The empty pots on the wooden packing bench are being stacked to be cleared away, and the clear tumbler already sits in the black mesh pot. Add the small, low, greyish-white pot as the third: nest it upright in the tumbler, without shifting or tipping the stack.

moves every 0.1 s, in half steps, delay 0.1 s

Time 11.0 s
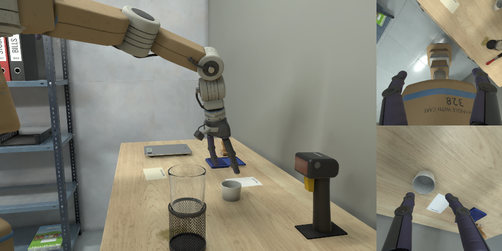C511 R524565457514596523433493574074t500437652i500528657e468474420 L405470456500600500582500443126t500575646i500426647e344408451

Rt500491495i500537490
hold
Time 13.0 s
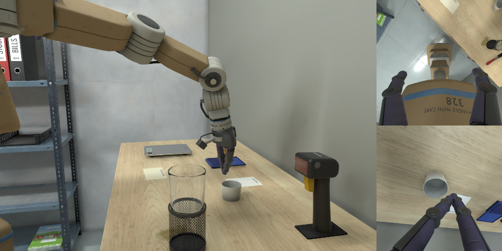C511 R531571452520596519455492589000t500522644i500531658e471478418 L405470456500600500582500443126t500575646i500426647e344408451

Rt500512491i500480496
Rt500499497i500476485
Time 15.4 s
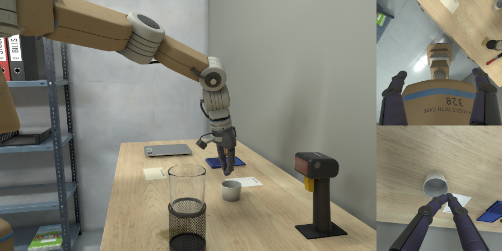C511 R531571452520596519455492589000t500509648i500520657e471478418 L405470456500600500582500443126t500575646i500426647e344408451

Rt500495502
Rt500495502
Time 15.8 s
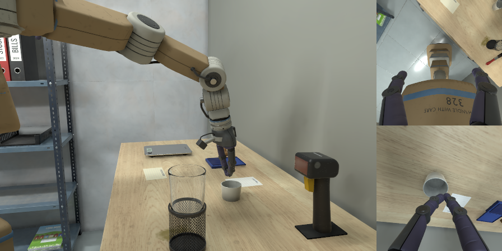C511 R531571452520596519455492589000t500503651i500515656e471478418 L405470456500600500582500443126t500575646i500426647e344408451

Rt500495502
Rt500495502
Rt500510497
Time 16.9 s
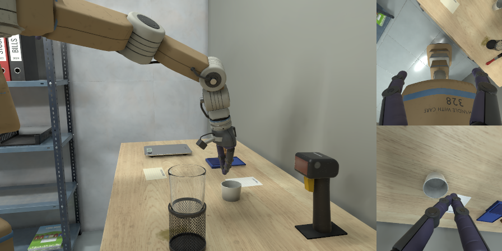C511 R531571452520596519455492589000t500519645i500530658e471478418 L405470456500600500582500443126t500575646i500426647e344408451

Rt500494502
Rt500494502
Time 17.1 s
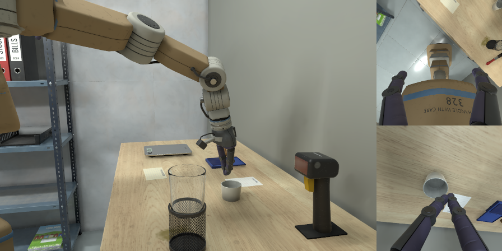C511 R531571452520596519455492589000t500511649i500523658e471478418 L405470456500600500582500443126t500575646i500426647e344408451

Rt500495502i500494499
Rt500495502
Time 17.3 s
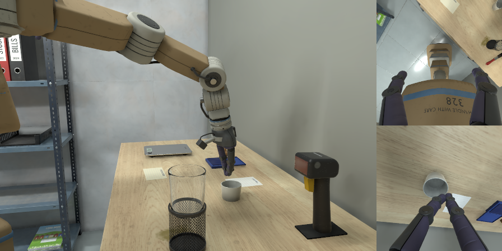C511 R531571452520596519455492589000t500506650i500519657e471478418 L405470456500600500582500443126t500575646i500426647e344408451

Rt500495502
Rt500495502
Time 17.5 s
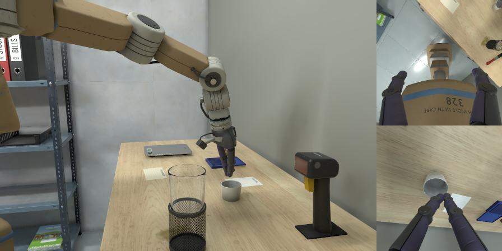C511 R531571452520596519455492589000t500502652i500516657e471478418 L405470456500600500582500443126t500575646i500426647e344408451

Rt500495501
Rt500495501i500502500
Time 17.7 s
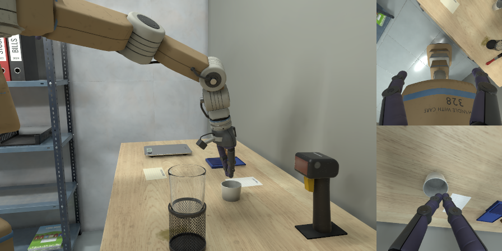C511 R531571452520596519455492589000t500498653i500513656e471478418 L405470456500600500582500443126t500575646i500426647e344408451

Rt500495501
Rt500495501
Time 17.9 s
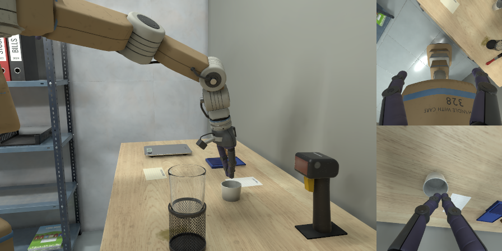C511 R531571452520596519455492589000t500495654i500511656e471478418 L405470456500600500582500443126t500575646i500426647e344408451

Rt500495501
R494498499t500495501
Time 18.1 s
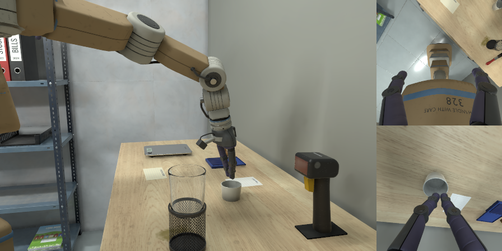C511 R531571452520596519455492589001t500492654i500510656e471478418 L405470456500600500582500443126t500575646i500426647e344408451

R494510499t500495501
R493522500499500502500t500495501
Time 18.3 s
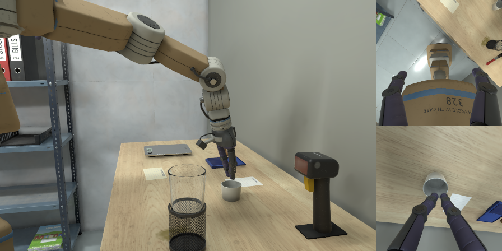C511 R531572453520596519455492589004t500489655i500510656e471478418 L405470456500600500582500443126t500575646i500426647e344408451

R494530499t500495501
R494530499t500495501
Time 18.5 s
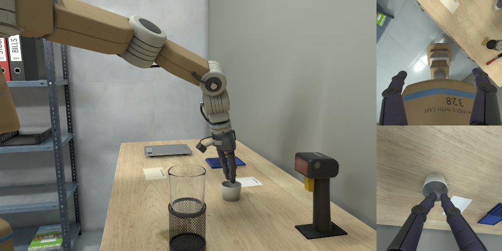C511 R530575453520596518455493589007t500486656i500510656e472480416 L405470456500600500582500443126t500575646i500426647e344408451

R495520497t500495501
Rt500495501
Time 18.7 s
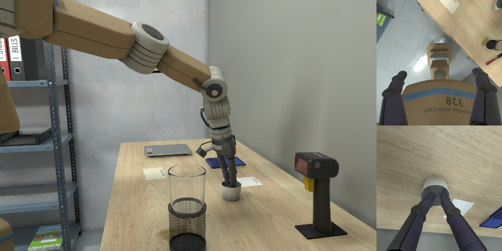C511 R530578453519596518455493589010t500483656i500510656e473484415 L405470456500600500582500443126t500575646i500426647e344408451

R495496497t500495501
Rt500495500
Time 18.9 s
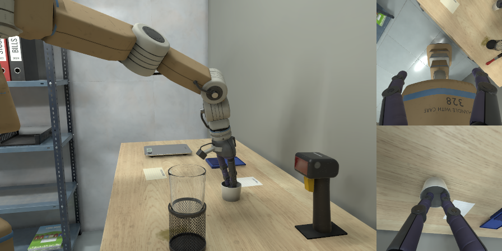C511 R530579453519596518455493589014t500479657i500510656e474485414 L405470456500600500582500443126t500575646i500426647e344408451

Rt500495500
R494496499501498498500t500494500
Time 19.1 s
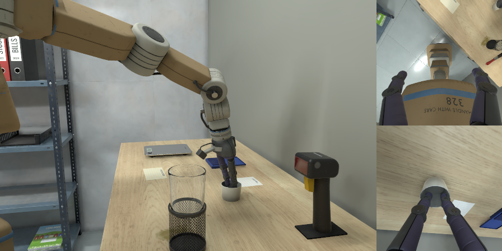C511 R530579453520596518455493589017t500477657i500510656e474485414 L405470456500600500582500443126t500575646i500426647e344408451

R492494502t500492500
R491494504t500492500
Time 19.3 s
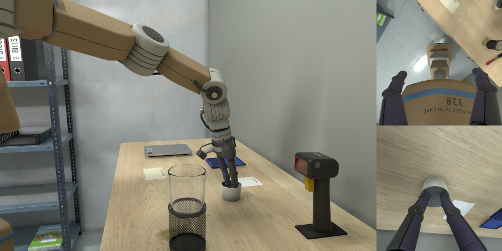C511 R530579453520596519454492588019t500473657i500509656e473485414 L405470456500600500582500443126t500575646i500426647e344408451

R490494506t500492500
R489496503t500492500
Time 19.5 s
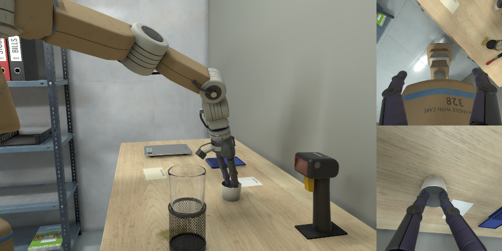C511 R530578454520596519454493588020t500470657i500507655e473484415 L405470456500600500582500443126t500575646i500426647e344408451

R491496504t500492500
hold
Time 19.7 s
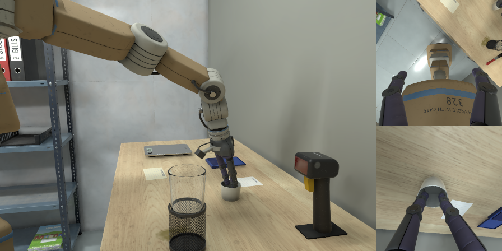C511 R530579454520596519454493588020t500469657i500505655e473484415 L405470456500600500582500443126t500575646i500426647e344408451

Rt500492500
hold
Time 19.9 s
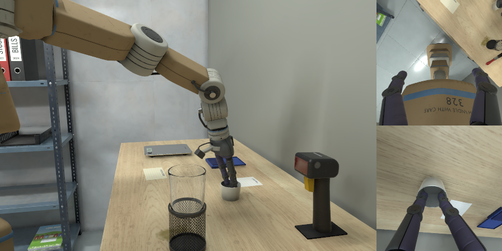C511 R529579455520596519454493588020t500467657i500504655e473485415 L405470456500600500582500443126t500575646i500426647e344408451

hold
hold
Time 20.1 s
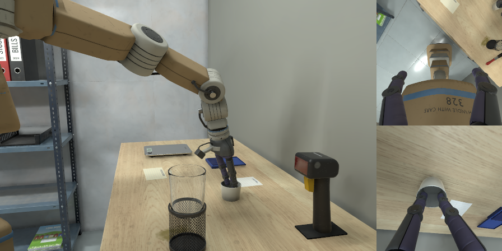C511 R529579455520596519454492588020t500466657i500503655e473485415 L405470456500600500582500443126t500575646i500426647e344408451

R495492497
R495488497
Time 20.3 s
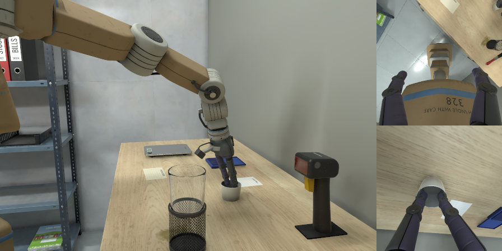C511 R529579455520596519454492588020t500466657i500503655e473485415 L405470456500600500582500443126t500575646i500426647e344408451

R495484497
R492478498
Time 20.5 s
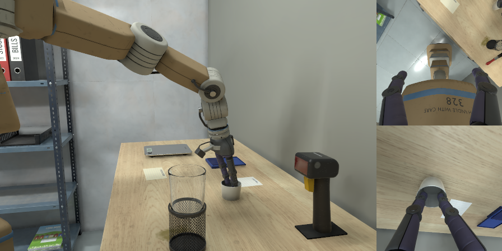C511 R530578455520596519454492588020t500466657i500503655e473484415 L405470456500600500582500443126t500575646i500426647e344408451

R493470496
R494458499
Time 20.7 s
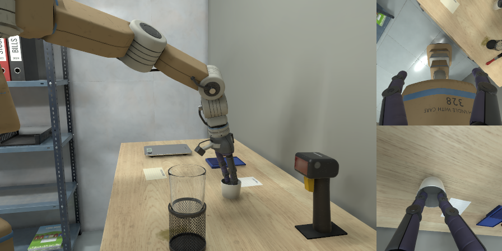C511 R529576455520596519454492588020t500466657i500503655e472483416 L405470456500600500582500443126t500575646i500426647e344408451

R495446497
R495438497
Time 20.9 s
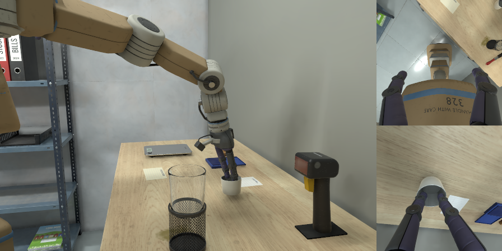C511 R529571455520596519454492588021t500466657i500503655e471479418 L405470456500600500582500443126t500575646i500426647e344408451

R495456497
hold
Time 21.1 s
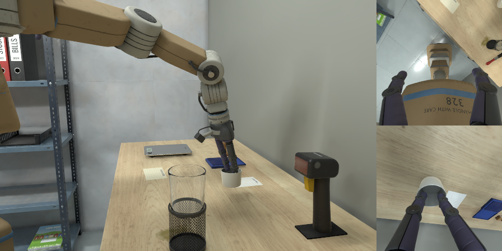C511 R529565454520596519454492588021t500466657i500503655e469474419 L405470456500600500582500443126t500575646i500426647e344408451

hold
hold
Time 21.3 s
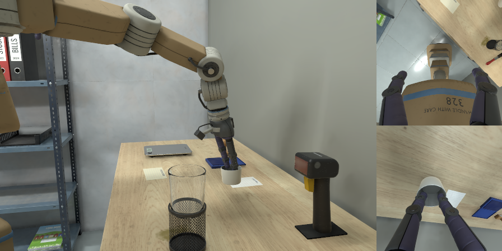C511 R529565454520596519454492588021t500466657i500503655e469473420 L405470456500600500582500443126t500575646i500426647e344408451

R493454496500502500500
R492410491501502503500
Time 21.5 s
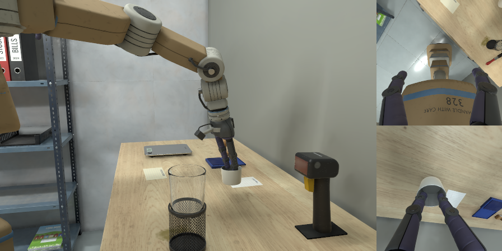C511 R529565454520596519454492588021t500466657i500503655e469473420 L405470456500600500582500443126t500575646i500426647e344408451

R487388483501502503500
R483392474501504503500
